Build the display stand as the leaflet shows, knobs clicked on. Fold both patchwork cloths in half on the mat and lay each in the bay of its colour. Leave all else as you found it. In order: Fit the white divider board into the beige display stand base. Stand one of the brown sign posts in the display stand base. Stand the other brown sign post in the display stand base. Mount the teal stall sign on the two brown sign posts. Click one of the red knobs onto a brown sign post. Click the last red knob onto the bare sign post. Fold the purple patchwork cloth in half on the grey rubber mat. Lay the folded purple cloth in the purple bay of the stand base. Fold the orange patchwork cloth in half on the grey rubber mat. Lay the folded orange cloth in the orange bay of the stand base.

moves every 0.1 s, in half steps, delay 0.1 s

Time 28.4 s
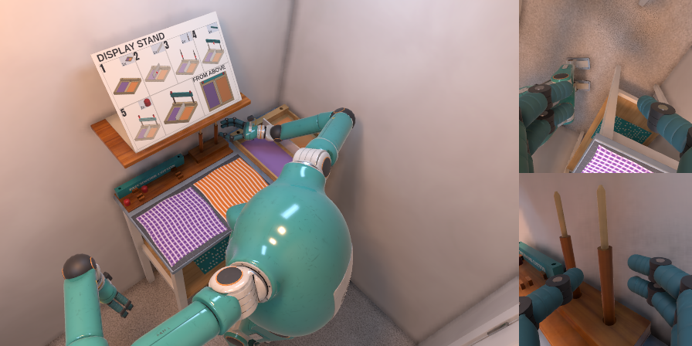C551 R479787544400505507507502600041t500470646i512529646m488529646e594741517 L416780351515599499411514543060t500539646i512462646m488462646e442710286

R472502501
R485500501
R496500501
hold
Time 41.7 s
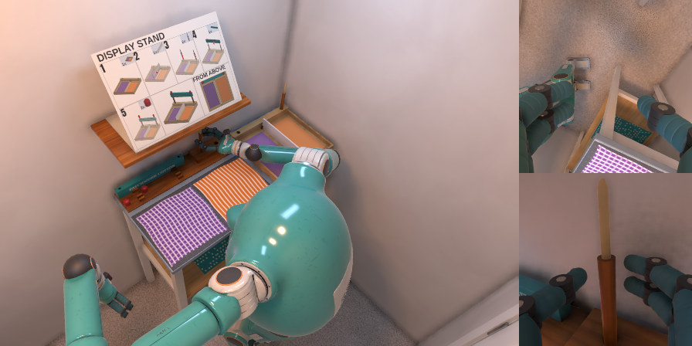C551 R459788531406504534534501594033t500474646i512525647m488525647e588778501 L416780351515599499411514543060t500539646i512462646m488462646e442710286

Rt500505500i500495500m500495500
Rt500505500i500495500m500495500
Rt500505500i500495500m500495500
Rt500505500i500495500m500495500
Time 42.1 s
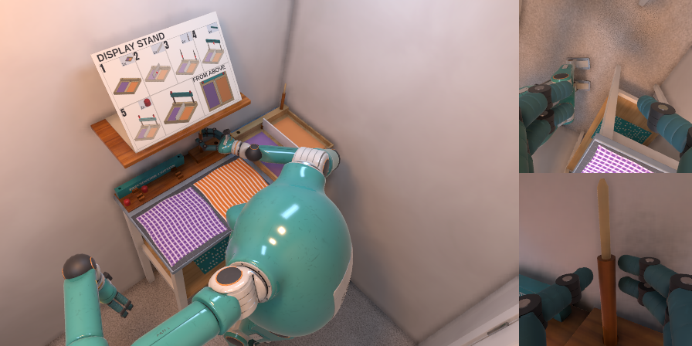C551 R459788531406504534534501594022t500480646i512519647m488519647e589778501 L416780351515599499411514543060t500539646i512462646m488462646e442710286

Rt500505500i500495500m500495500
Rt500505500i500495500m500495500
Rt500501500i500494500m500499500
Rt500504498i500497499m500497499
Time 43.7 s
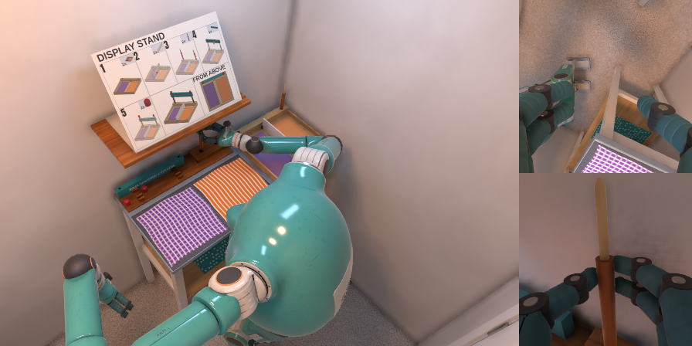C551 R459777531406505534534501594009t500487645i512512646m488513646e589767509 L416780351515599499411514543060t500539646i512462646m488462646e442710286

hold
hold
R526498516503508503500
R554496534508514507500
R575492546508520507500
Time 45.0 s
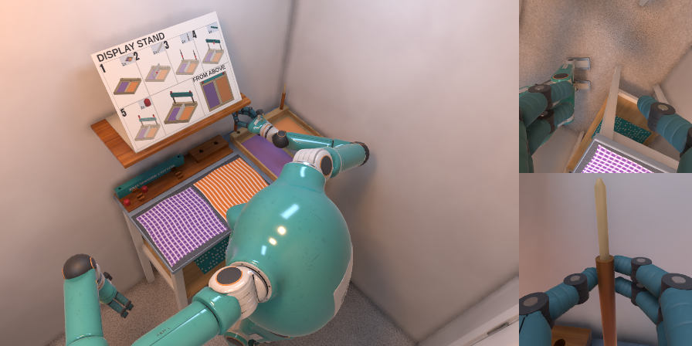C551 R497773556424503565565500576009t500487645i512512646m488513646e613762494 L416780351515599499411514543060t500539646i512462646m488462646e442710286

R505506504
hold
hold
R499508502498500499500
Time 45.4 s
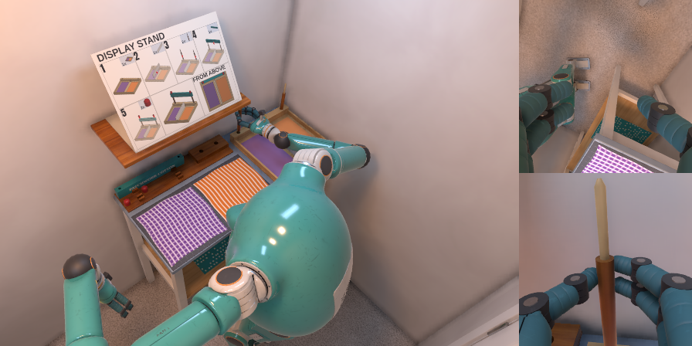C551 R498774557425503566566500575009t500487645i512512646m488513646e613763493 L416780351515599499411514543060t500539646i512462646m488462646e442710286

R498516506
R498516506498500499500
R497514501
R498514499
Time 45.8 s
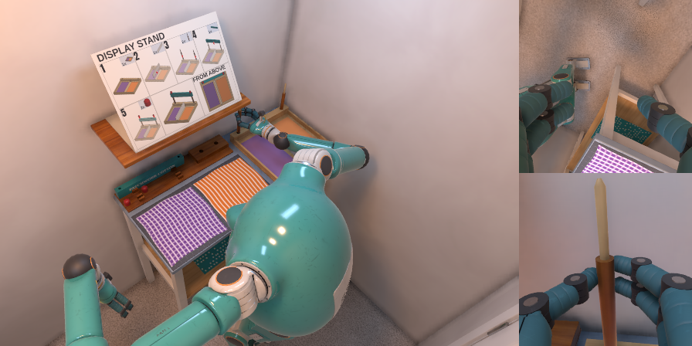C551 R498777558425504566566500575009t500487645i512512646m488513646e612764493 L416780351515599499411514543060t500539646i512462646m488462646e442710286

R500516500
R502524501
R500532500
R500534500
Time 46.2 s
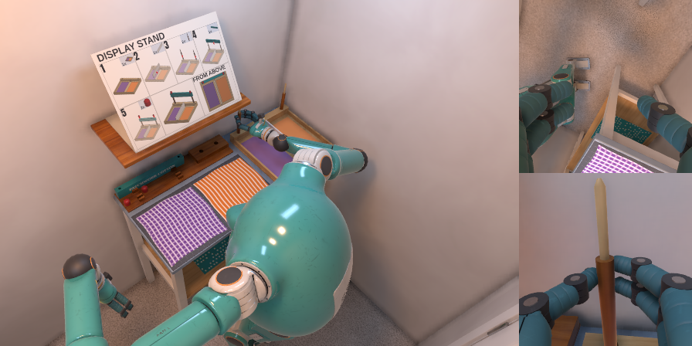C551 R498782558425505566566500575009t500487645i512512646m488513646e610769490 L416780351515599499411514543060t500539646i512462646m488462646e442710286

R500532500
R501520498
R501506498
hold
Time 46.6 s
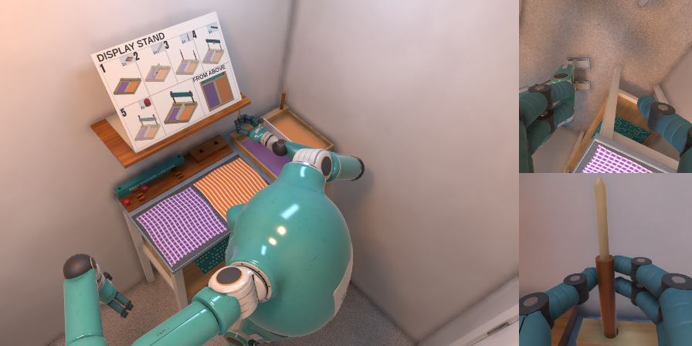C551 R498787558425504566566500575009t500487645i512512646m488513646e609773487 L416780351515599499411514543060t500539646i512462646m488462646e442710286

hold
Rt500509496i500493497m500492497
Rt500501500i500499500m500499500
Rt500499500i500501500m500501500
Rt500497500i500503500m500503500
Rt500497500i500504500m500504500
Rt500492500i500508500m500508500
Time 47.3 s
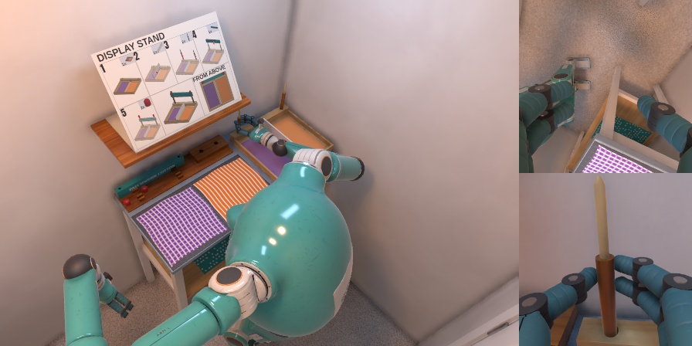C551 R498787557425504566566500575013t500485645i512514647m488515647e609773487 L416780351515599499411514543060t500539646i512462646m488462646e442710286

Rt500489500i500511500m500511500
Rt500490500
Ri500506500
hold
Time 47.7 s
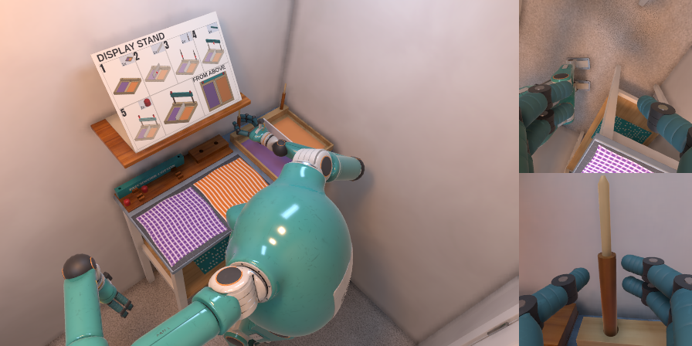C551 R498787557425504566566500575035t500474645i512525647m488526647e609773487 L416780351515599499411514543060t500539646i512462646m488462646e442710286

hold
hold
R506498494
R519498481
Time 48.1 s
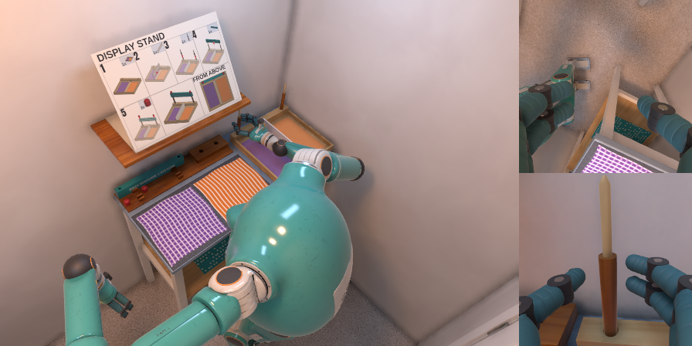C551 R498787557425504566566500575038t500472645i512527647m488527647e609773487 L416780351515599499411514543060t500539646i512462646m488462646e442710286

R531498473
R537496468
R525496466510496495500e519510452
R502496465527486488500
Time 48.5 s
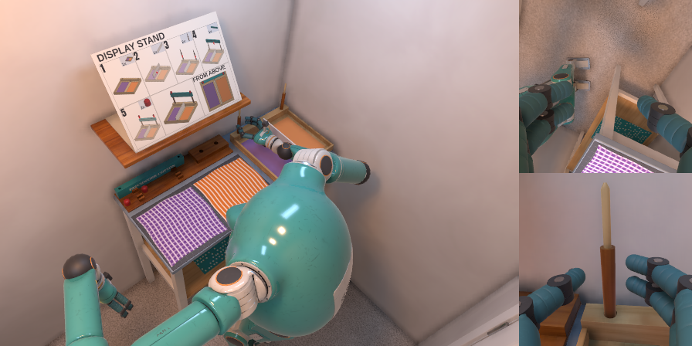C551 R504786552425505566566500575038t500472645i512527647m488527647e614772481 L416780351515599499411514543060t500539646i512462646m488462646e442710286

R487496466538480482500
R482498466544478477500
R481496464547476476500
R481498464547476476500e458560439
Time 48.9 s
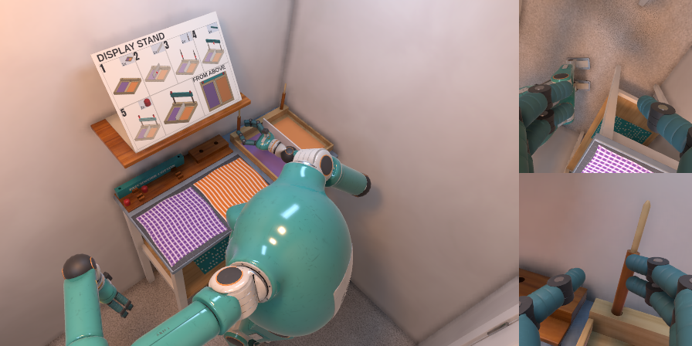C551 R503785544417499556554472579038t500472645i512527647m488527647e613780470 L416780351515599499411514543060t500539646i512462646m488462646e442710286

R481496464546476478500
R479496463546474478500
R475496463547476476500
R470498464546476478500
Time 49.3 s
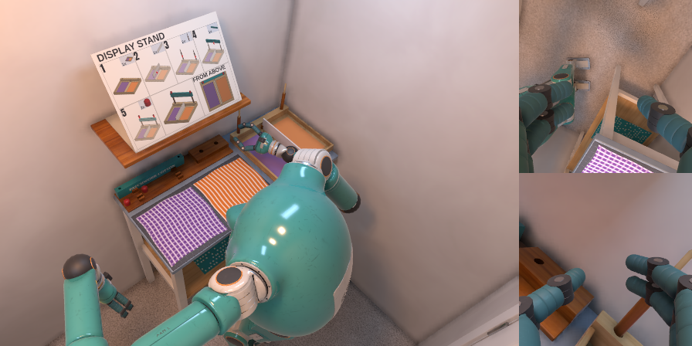C551 R498784536408497539532437571038t500472645i512527647m488527647e605790460 L416780351515599499411514543060t500539646i512462646m488462646e442710286

R466498463544476477500
R463502461545478475500
R459502460546478478500
R455504461546478478500e500484549
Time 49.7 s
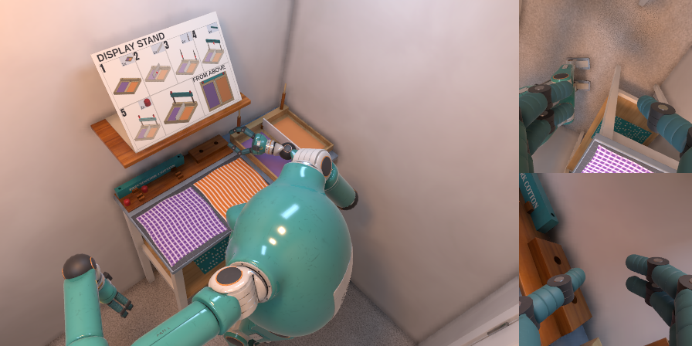C551 R491785527403504523508412547038t500472645i512527647m488527647e604790464 L416780351515599499411514543060t500539646i512462646m488462646e442710286

R450506461547478476500
R448508462547478476500
R444510461546478478500
R438510459546478478500
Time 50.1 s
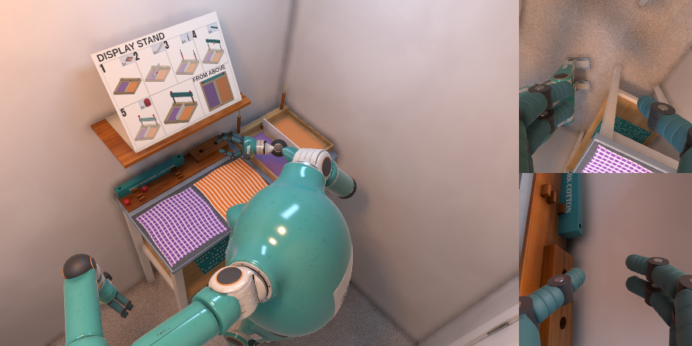C551 R480786518402515510487402513038t500472645i512527647m488527647e603786476 L416780351515599499411514543060t500539646i512462646m488462646e442710286

R437510461548480477500
R439510463548480477500e444512539
R444510467548480479500e441508541
R448510473548478479500e444500546
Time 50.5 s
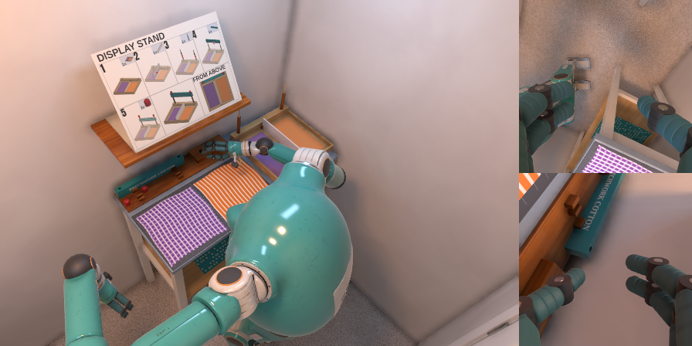C551 R466789509404529502471408474038t500472645i512527647m488527647e593787487 L416780351515599499411514543060t500539646i512462646m488462646e442710286

R455510478546478478500e448490552
R461506484546478478500e452482551
R468508489548478479500e456476552
R474506495547478481500e461470550
